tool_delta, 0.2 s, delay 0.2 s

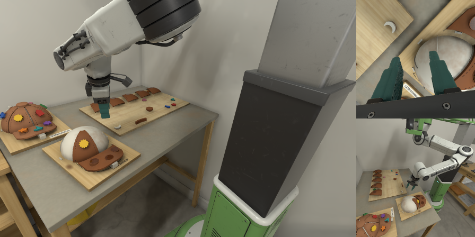R -247 306 597, -6 97 25, 30 25 -92, 41. Base. Camera 1304, 4 47 88, 100 -8 0

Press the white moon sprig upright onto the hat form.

R510477519494500521500 B501501500
